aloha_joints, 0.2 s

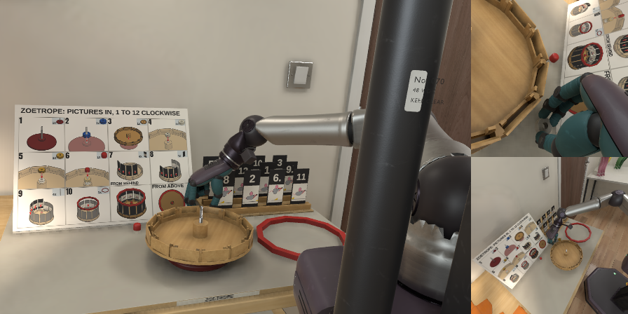R joints 15 85 77 73 -53 52 -50, 564 312 51, 0 0 -100, -8 100 0, 13, tips 15 32 125, 23 61 125, 6 60 125, -10 41 57, -22 41 51. Torso joints 697. Base. Camera -407 314 460, 96 -7 -26, -5 -100 8
[0.255, 1.481, 1.349, 1.270, -0.933, 0.912, -0.869, 0.14, 0.015, 0.032, 0.125, 0.023, 0.061, 0.125, 0.006, 0.060, 0.125, -0.010, 0.041, 0.057, -0.022, 0.041, 0.051, 0.697, 0.000, 0.000, 0.000]

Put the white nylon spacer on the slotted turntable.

[0.278, 1.375, 1.412, 1.306, -0.896, 0.977, -0.791, 0.00, 0.016, 0.047, 0.121, 0.022, 0.053, 0.123, 0.006, 0.054, 0.123, -0.011, 0.042, 0.056, -0.021, 0.042, 0.051, 0.698, 0.000, 0.000, 0.000]
